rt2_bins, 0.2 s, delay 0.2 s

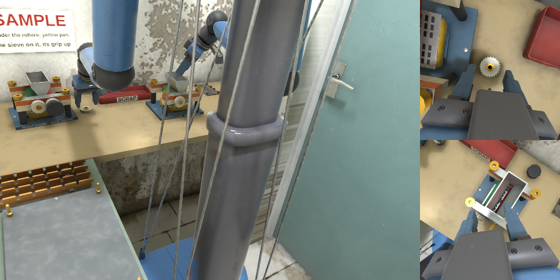R 423 -123 202, 45 27 -85, 67 -74 12, 52. L 556 210 47, 37 5 -93, 12 -99 0, 54. Base. Camera -563 411 572, 70 -50 -51, -52 -85 12

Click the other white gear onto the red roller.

0 162 115 133 128 128 128 114 128 128 128 128 128 128 108 128 128 128
